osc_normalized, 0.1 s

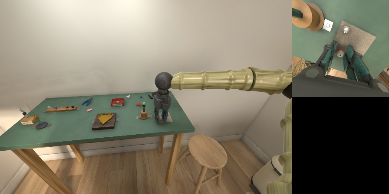R 606 -167 26, 0 0 -100, 9 -100 0, 29. Camera 139 -13 469, 84 -12 -53, -14 -99 0

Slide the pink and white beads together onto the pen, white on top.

[0.000, 0.000, 0.000, 0.000, 0.000, 0.000, 0.84]
